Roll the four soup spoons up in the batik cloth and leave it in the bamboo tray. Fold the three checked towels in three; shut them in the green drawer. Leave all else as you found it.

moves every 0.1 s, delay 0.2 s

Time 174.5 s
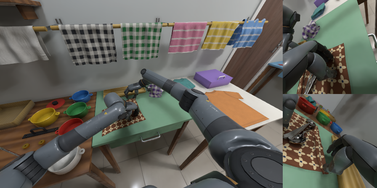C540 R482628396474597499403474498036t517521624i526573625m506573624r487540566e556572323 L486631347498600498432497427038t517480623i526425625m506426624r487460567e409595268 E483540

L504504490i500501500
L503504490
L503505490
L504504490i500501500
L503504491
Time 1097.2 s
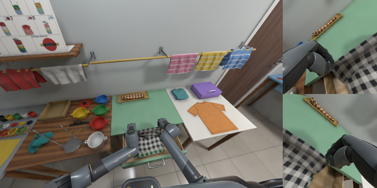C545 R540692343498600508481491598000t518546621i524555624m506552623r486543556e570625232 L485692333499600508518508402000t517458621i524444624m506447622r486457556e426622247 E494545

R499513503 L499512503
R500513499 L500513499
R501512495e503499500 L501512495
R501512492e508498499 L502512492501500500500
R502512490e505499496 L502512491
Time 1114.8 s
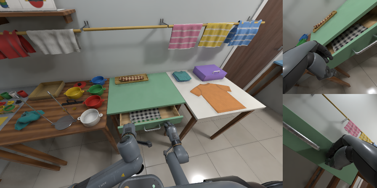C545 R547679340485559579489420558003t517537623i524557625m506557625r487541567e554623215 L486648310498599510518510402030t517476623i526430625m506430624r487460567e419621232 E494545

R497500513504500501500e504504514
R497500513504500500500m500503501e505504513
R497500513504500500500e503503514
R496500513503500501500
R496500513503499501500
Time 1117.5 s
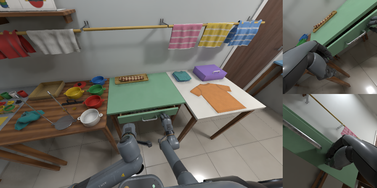C545 R543679361483540590492408539003t517537623i524556624m506557625r487541567e555626241 L486648310498599510518510402030t517476623i526430625m506430624r487460567e419621232 E494545

R498500507501500500500
R498500507
R498500506
R498500506501500500500
R498500506
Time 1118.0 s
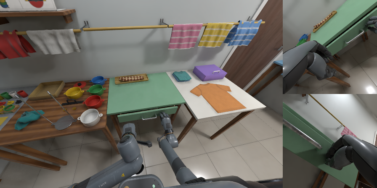C545 R543679364483538591493408538003t517537623i524556624m506557625r487541567e555626245 L486648310498599510518510402030t517476623i526430625m506430624r487460567e419621232 E494545

R498500507i500504502
R498500507
R498500507
R498500507
R498500507
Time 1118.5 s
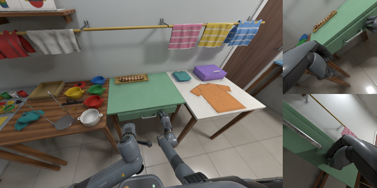C545 R542679366483537591493407537003t517537623i524557625m506557625r487541567e554626249 L486648310498599510518510402030t517476623i526430625m506430624r487460567e419621232 E494545

R498500506i500503500
R498500506
R498499507500499500500
R498500507
R498500507
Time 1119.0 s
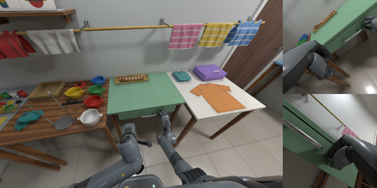C545 R542679369483537591493407537003t517537623i524557625m506557625r487541567e554625253 L486648310498599510518510402030t517476623i526430625m506430624r487460567e419621232 E494545

R498500507
R498500506
R500500500500500500500
hold
hold
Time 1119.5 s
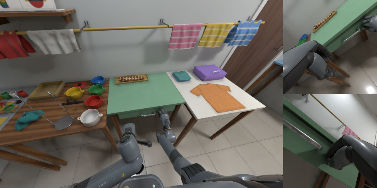C545 R541679372483537591493407536003t517537623i524556624m506556625r487541567e553625257 L486648310498599510518510402030t517476623i526430625m506430624r487460567e419621232 E494545

hold
hold
Ri500502501
R500501500499500500500i500503501 Lt500503500i500497500m500497500
R501501494498500500500
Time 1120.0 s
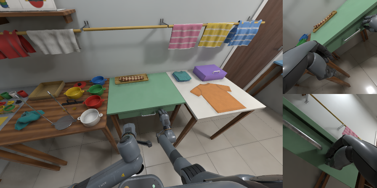C545 R541679372483537591493407536003t517537623i524557624m506556625r487541567e554625256 L486648310498599510518510402030t517476623i526430625m506430624r487460567e419621232 E494545

R503500487496500499500t500499500i500504501m500502500 Lt500503500m500497500
R506498477495500499500i500500499 Lt500507500i501494500m500493500
R509496470493500499500t500497500i500500499m500503500 Lt500503500i500497500m500497500
R509494469490500498500t500492500i501505500m500507500 Lt500507500i501493500m500494500
R509492470487500497500t500497500i500502500m500502500 Lt500503500i500498500m500498500
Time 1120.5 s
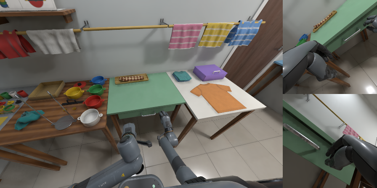C545 R543679364483543589492410543006t517536624i525560625m506558625r487541567e555626245 L486648310498599510518510402041t517482623i526424625m506424624r487460567e419621232 E494545

R509489471486500497500t500494500i501506500m500506500 Lt500507500i501493500m500493500
R509485473485500497500t500498500i500502500m500502500 Lt500502500i500498500m500498500
R508481475485500497500t500493500i501507500m500507500 Lt500507500i501494500m500494500
R507478476485500497500t500498500i500501500m500502500 Lt500502500i500499500m500498500
R506476477486500498500t500493500i501506500m500506500 Lt500507500i501494500m500494500
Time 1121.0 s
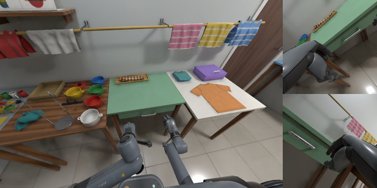C545 R547674348486566574487425565020t517529624i525565625m506565625r487541567e557624220 L486648310498599510518510402054t517488623i527418625m506418624r487460567e419621232 E494545

R506475480487500498500t500498500i500502500m500502500 Lt500502500i500498500m500498500
R506476483488500498500t500493500i501507500m500507500 Lt500507500i501493500m500494500
R505478486489500498500t500498500i500501500m500502500 Lt500502500i500498500m500498500
R503483490492499499500t500494500i501506500m500506500 Lt500507500i501494500m500493500
R502489493495499499500t500490500i501510500m500510500 Lt500510500i501490500m500489500
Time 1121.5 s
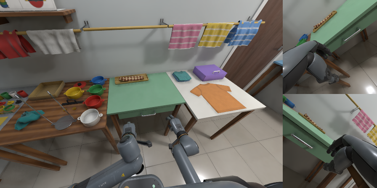C545 R551662336490583555485444581035t517521624i526573625m506573625r487541567e565618204 L486648310498599510518510402069t516496624i527411625m506411624r487460567e419621232 E494545

R501494497497500499500t500485500i501515500m500515500 Lt500515499i501489500m500485500
Rt500483500i502516500m500516500 Lt501512498i501492499m500488500
Rt500482500i502516500m500517500 Li501493499
Rt500483498i501515499m500517499
Rt500487498i501511499m500513500
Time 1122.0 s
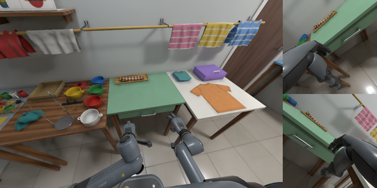C545 R552658333491587549484450585071t517503624i528591625m506591625r487541567e571615202 L486648310498599510518510402096t517512622i529398624m506394625r487460567e419621232 E494545

Ri501506499m500507500
Ri500503499m500503500
hold
hold
hold
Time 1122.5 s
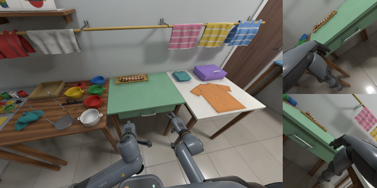C545 R552658333491587549484450585096t516487622i529605624m506607625r487541567e571615202 L486648310498599510518510402096t517513622i529394623m506393625r487460567e419621232 E494545

hold
hold
hold
hold
hold
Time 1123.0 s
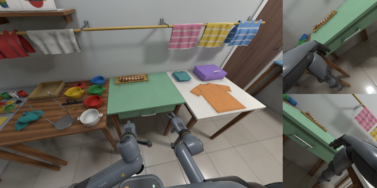C545 R552658333491587549484450585096t516487622i529603625m506607625r487541567e571615202 L486648310498599510518510402096t517513622i529394623m506393625r487460567e419621232 E494545

hold
hold
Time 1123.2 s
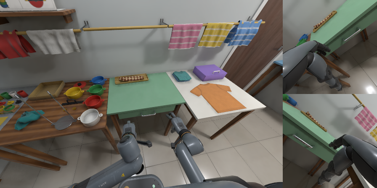C545 R552658333491587549484450585096t516487622i529603625m506607625r487541567e571615202 L486648310498599510518510402096t517513622i529394623m506393625r487460567e419621232 E494545

hold
hold
hold
hold
hold
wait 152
done
